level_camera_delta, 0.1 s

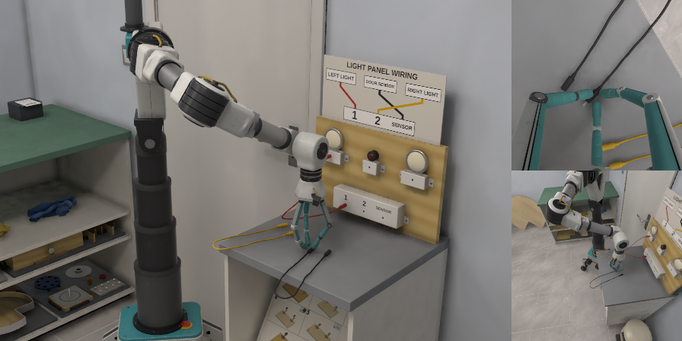R 151 902 1786, 0 100 0, -92 0 39, 13, tips 0 -14 198, 11 6 198, -11 6 198. Base. Camera 927, 0 35 94, 100 0 0

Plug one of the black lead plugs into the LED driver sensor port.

R500512501500502500509t500496501i504502502m495502502 B500500500
